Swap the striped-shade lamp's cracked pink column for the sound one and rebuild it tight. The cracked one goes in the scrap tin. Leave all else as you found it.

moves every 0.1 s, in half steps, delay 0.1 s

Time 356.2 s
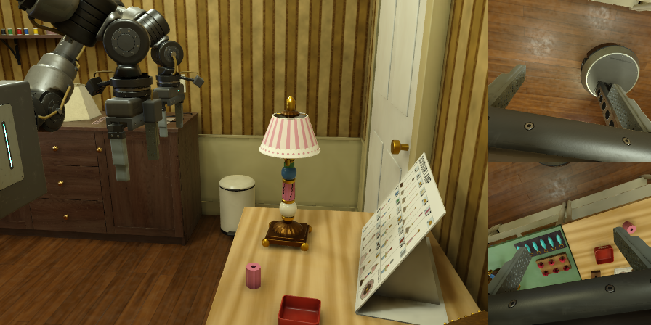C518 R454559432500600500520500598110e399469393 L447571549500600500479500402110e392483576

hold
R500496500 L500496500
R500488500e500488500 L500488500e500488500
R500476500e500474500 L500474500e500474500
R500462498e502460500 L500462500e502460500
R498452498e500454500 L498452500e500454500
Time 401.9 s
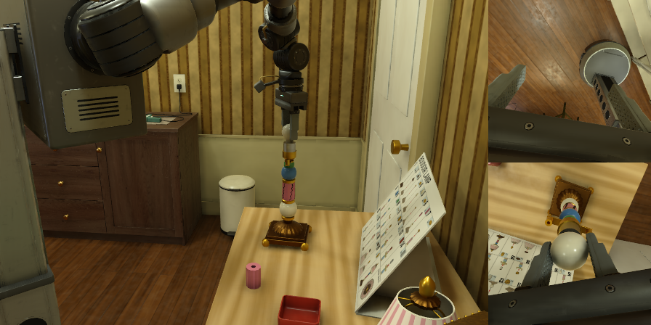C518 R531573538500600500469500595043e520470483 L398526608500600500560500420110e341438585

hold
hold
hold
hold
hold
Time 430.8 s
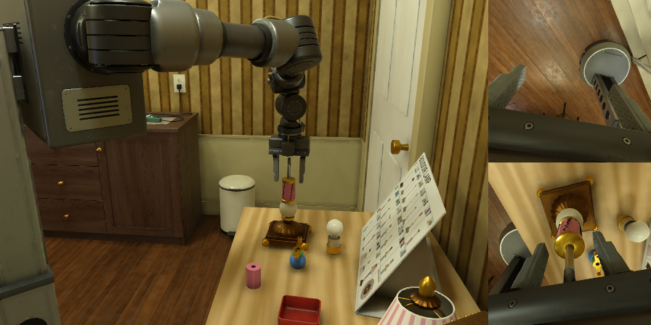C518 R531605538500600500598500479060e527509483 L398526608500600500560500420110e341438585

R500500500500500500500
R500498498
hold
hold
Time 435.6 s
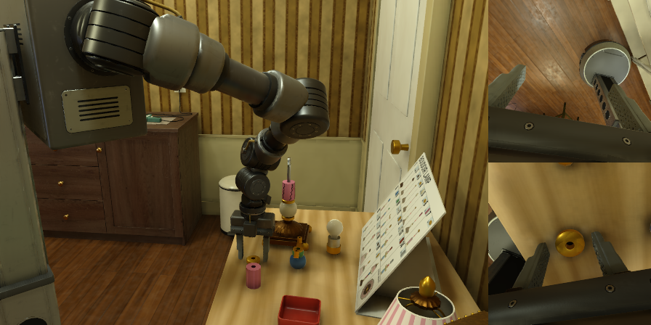C518 R505646505500600500598500479057e532536466 L398526608500600500560500420110e341438585

R511400509e526428501
R518392514
R524390521
R527392526
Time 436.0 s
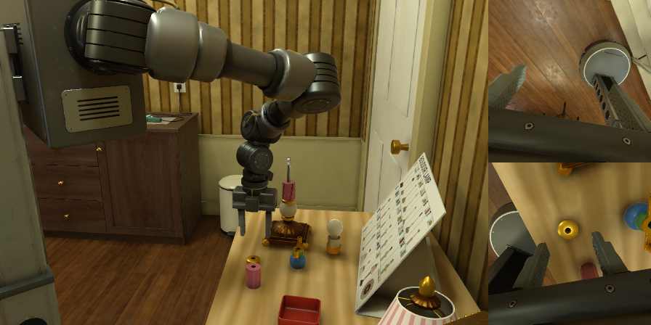C518 R508627507501600500598500479057e537521466 L398526608500600500560500420110e341438585

R530394532
R534400537
R539402543
R542408550
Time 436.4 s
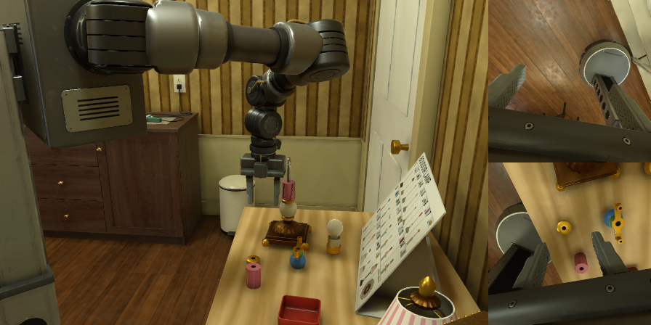C518 R514606513500600500598500479057e539506466 L398526608500600500560500420110e341438585

R545412556
R547420562
R550426571
R546442570
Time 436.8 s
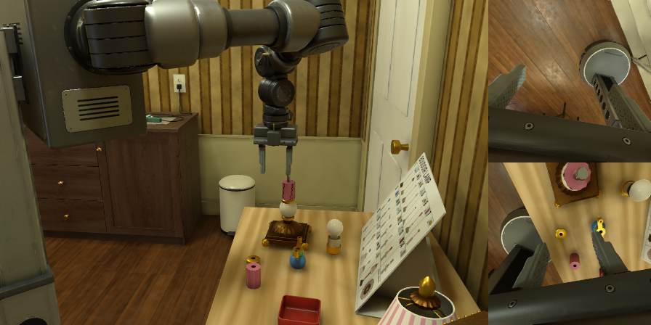C518 R523589524500600500598500479057e536495471 L398526608500600500560500420110e341438585

R542460568
R532482552
R520502533
R510512515
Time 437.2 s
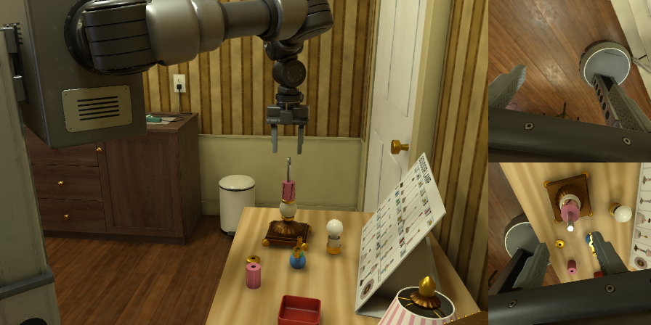C518 R530583536500600500598500479057e530493479 L398526608500600500560500420110e341438585

hold
hold
hold
hold
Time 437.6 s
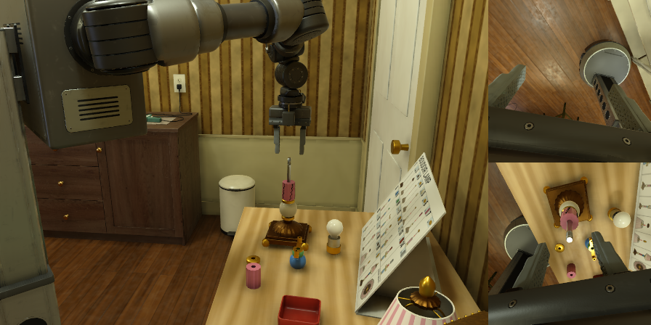C518 R531584538500600500598500479057e529494480 L398526608500600500560500420110e341438585

hold
R500514500
R500530500
R500562498
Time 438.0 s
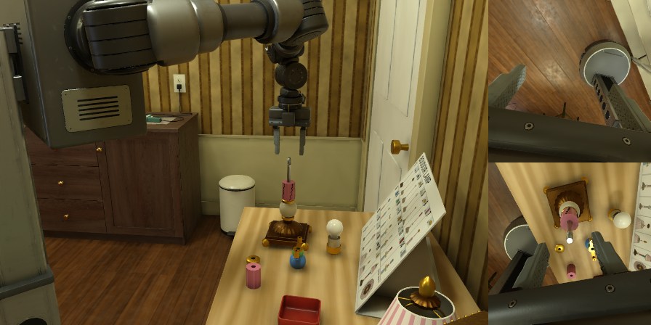C518 R531586538500600500598500479057e529494480 L398526608500600500560500420110e341438585

R502584500
R500596498
R500584500
R500560498
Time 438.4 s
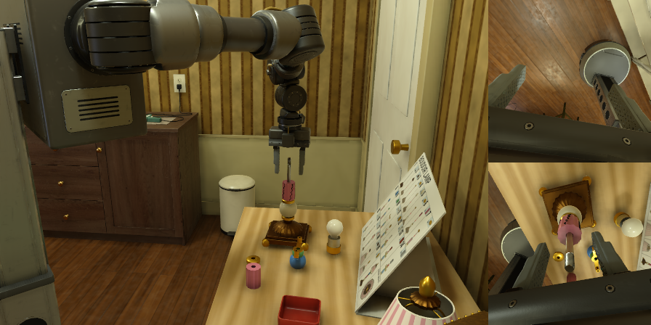C518 R531603538500600500598500479057e528507483 L398526608500600500560500420110e341438585

R500534500
R500514500
hold
R500500500
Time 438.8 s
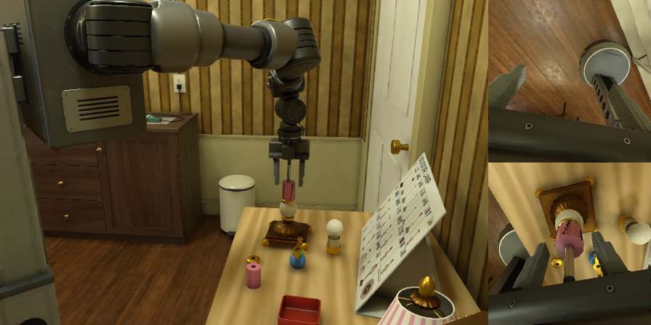C518 R531608537500600500598500479057e527510483 L398526608500600500560500420110e341438585

R500500500500500500476
hold
hold
hold
